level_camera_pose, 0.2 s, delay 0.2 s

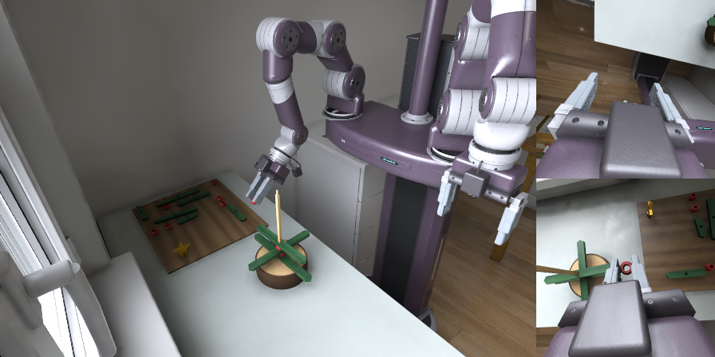R -76 569 831, -57 70 -42, -60 0 80, 22. L 343 409 485, 0 100 0, -58 0 82, 94. Base. Camera 1529, -3 52 85, 100 6 0
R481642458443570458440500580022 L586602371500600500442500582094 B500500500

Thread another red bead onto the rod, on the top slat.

R484624441450570449428500570014
